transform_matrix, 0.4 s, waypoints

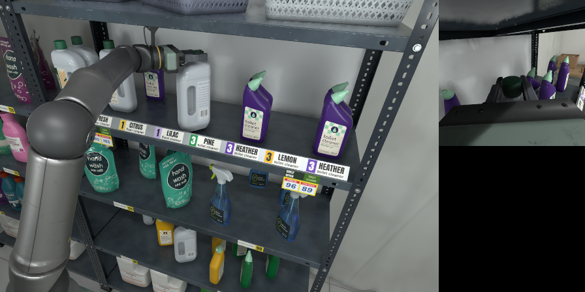R 644 -130 1023, 70 -72 -2, -72 -70 0, 34. Base. Camera -143 -458 1240, 80 26 -54, 33 -94 3
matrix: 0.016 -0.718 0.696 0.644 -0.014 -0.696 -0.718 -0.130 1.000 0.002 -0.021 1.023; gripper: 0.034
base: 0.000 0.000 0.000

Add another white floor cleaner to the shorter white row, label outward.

matrix: 0.014 -0.718 0.696 0.642 -0.011 -0.696 -0.718 -0.129 1.000 0.002 -0.018 1.027; gripper: 0.024
